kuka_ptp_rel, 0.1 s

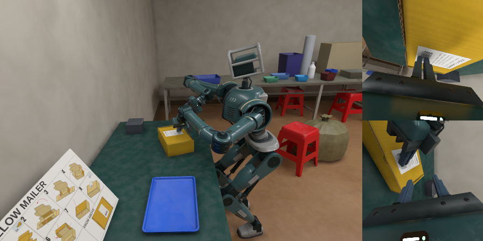R joints 106 26 -91 136 -135 92 8, 420 -17 176, 84 20 -50, 49 12 87, 50. L joints 81 41 -73 110 -86 68 -10, 451 37 93, 13 -57 -81, 98 22 0, 6. Torso joints 252. Base. Camera 549 1241 672, -9 -92 -39, -99 11 -4

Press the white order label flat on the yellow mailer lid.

R: PTP_REL {A1 0.09, A2 -0.07, A3 0.08, A4 0.12, A5 0.08, A6 0.17, A7 0.10}
L: PTP_REL {A1 1.49, A2 1.24, A3 1.51, A4 0.48, A5 2.16, A6 1.79, A7 -0.18}
L: GRIP(46.0)
